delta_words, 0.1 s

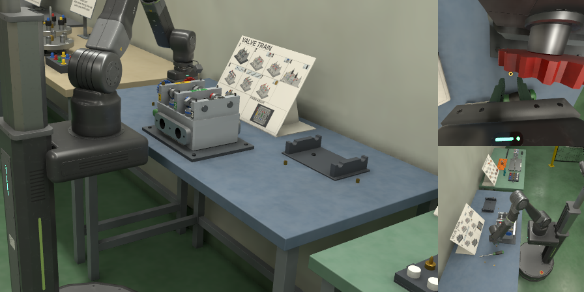R -101 631 2042, 0 100 0, -71 0 -71, 26. Base. Camera 695, 2 36 93, 100 -5 0

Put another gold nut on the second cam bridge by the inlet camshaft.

R down 5 near 1 tipaway 0 B500500500
